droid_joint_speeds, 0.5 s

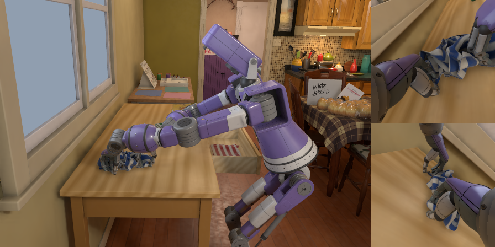R joints 87 19 -77 97 21 -81 72, 557 19 816, 7 1 -100, 100 5 7, 29, tips 15 25 124, 21 68 125, 4 69 125, -13 70 122. L joints 101 15 -77 33 105 -49 -51, 702 84 816, 4 -6 -100, -59 81 -7, 30, tips 15 -24 124, 21 -69 126, 4 -70 125, -13 -70 122. Torso joints 390. Base. Camera 387 1363 1450, -1 -95 -30, -100 0 2

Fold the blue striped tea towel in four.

[0.01, 0.00, 0.01, 0.02, 0.01, -0.02, 0.00, 0.81, 0.001, 0.019, -0.004, 0.000, -0.012, -0.002, 0.000, -0.008, -0.002, 0.000, -0.012, 0.000, 0.00, 0.01, -0.01, 0.03, -0.01, 0.00, 0.03, 0.84, 0.002, -0.027, -0.007, 0.001, 0.014, -0.003, 0.000, 0.005, -0.003, 0.000, 0.010, 0.000, 0.000, 0.000, 0.000, 0.000]
